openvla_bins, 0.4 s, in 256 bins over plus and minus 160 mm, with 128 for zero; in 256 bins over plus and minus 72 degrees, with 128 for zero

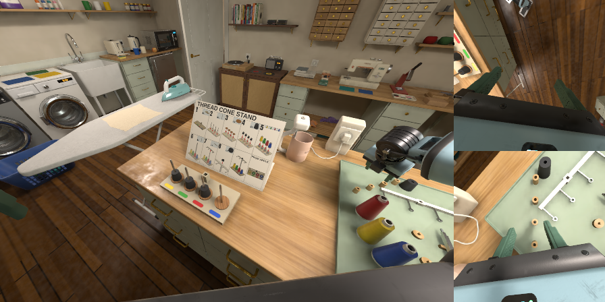R 583 83 582, 45 52 72, 41 60 -69, 58. L -415 125 239, 1 74 67, -86 35 -38, 110. Base. Camera 564, 0 -74 -67

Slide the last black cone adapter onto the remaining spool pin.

203 133 138 128 135 134 134 128 128 128 128 128 128 255 128 128 128
